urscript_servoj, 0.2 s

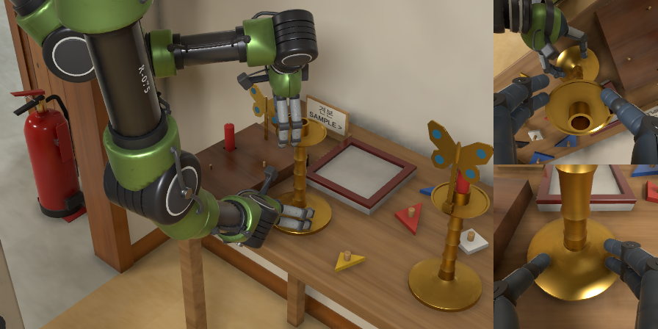R joints -13 1 49 100 -31 -12, 536 -84 791, 84 2 -55, 9 -99 9, 61, tips 0 -38 145, 12 40 147, -12 41 147. L joints -40 25 69 -40 -96 -89, 531 -69 983, 0 0 -100, 58 81 0, 58, tips 0 38 146, 12 -38 146, -12 -38 146. Torso joints 801. Base. Camera -367 -902 1823, 55 58 -60, 71 -70 -2
servoj([-0.2200, 0.0208, 0.8487, 1.7483, -0.5466, -0.2120]) # right
rq_move(131) # right
set_thumb([0.000, -0.038, 0.145]) # right
set_index([0.012, 0.040, 0.147]) # right
set_middle([-0.012, 0.041, 0.147]) # right
servoj([-0.7026, 0.4409, 1.1973, -0.7005, -1.6757, -1.5531]) # left
rq_move(137) # left
set_thumb([0.000, 0.038, 0.146]) # left
set_index([0.012, -0.038, 0.146]) # left
set_middle([-0.012, -0.038, 0.146]) # left
set_torso([0.801])
set_base([0.000, 0.000, 0.0000])

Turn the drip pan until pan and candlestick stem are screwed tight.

servoj([-0.2204, 0.0339, 0.8181, 1.7582, -0.5437, -0.2243]) # right
rq_move(128) # right
set_thumb([0.000, -0.041, 0.146]) # right
set_middle([-0.012, 0.039, 0.147]) # right
servoj([-0.6771, 0.5411, 1.0387, -0.6936, -1.6662, -1.4722]) # left
rq_move(135) # left
set_thumb([0.000, 0.039, 0.145]) # left
set_base([0.000, 0.000, 0.0006])
